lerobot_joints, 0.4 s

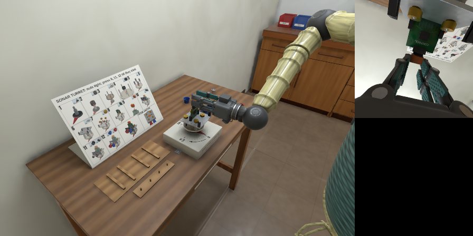R joints 84 33 53 127 -34 83 -62, 672 12 219, 94 35 0, -35 94 1, 27. Torso joints 839. Base. Camera 137 490 648, 66 -46 -59, -58 -82 0
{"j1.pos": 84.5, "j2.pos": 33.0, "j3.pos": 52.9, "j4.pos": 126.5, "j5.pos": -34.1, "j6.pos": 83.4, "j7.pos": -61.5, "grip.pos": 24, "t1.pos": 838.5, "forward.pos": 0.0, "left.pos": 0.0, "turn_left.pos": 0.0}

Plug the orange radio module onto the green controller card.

{"j1.pos": 84.2, "j2.pos": 32.8, "j3.pos": 52.8, "j4.pos": 126.4, "j5.pos": -34.1, "j6.pos": 83.5, "j7.pos": -61.5, "grip.pos": 0, "t1.pos": 838.4, "forward.pos": -0.1, "left.pos": 0.0, "turn_left.pos": 0.0}
